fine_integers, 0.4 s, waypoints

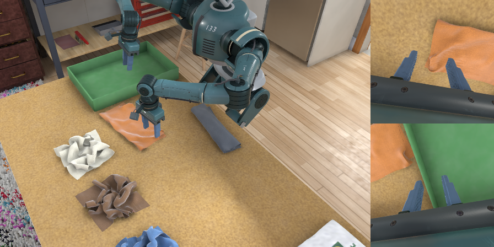R 435 -102 153, 17 -1 -99, -1 -100 1, 36. L 492 233 75, 0 0 -100, 22 -97 0, 56. Base. Camera 868 1104 999, -37 -62 -69, -86 51 1
43496,-10164,15335,31216,-78,2607,3559,49238,23340,7469,-31214,-3540,56,5582,0,0,0

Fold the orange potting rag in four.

43489,-10174,15330,31218,-78,2603,3559,49308,23066,6469,-31176,-3545,-13,5082,12,-44,-1
